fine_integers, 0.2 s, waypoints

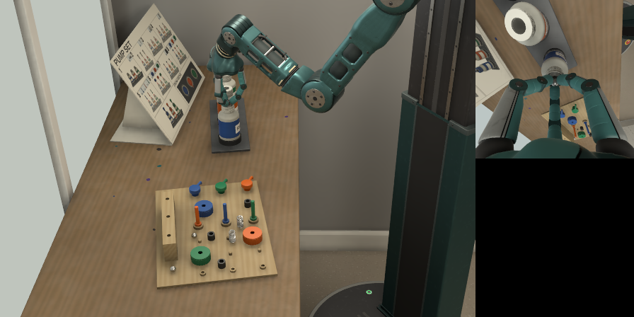R 288 -427 144, 0 0 -100, -5 100 0, 9, tips 0 -12 152, 11 6 152, -11 6 152. Base. Camera 1084 1072 1094, -40 -73 -56, -86 51 -5
28832,-42668,14440,-848,31375,-30,883,0,-1219,15163,1125,650,15170,-1122,648,15172,0,0,0

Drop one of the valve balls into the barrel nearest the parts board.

28832,-42675,14461,-848,31375,-32,1012,0,-1269,15128,1231,703,15174,-1228,701,15176,7,0,-2
